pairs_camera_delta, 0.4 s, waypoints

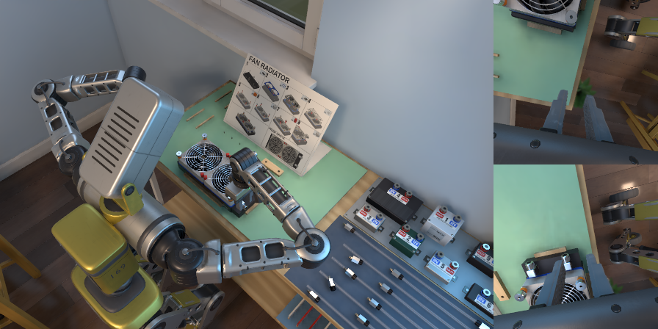R -9 118 1194, 0 61 79, -69 57 -44, 31. L -346 -136 1335, 0 62 79, -69 57 -45, 24. Base. Camera 1938, 0 -62 -79

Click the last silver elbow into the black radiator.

R: position x=+9 y=+9 z=-62 rotation rx=-0.3 ry=-0.1 rz=+0.0 | L: position x=+0 y=+0 z=+0 rotation rx=+0.0 ry=-0.1 rz=+0.0 | base forward=+0 left=+0 turn_left=+0.0
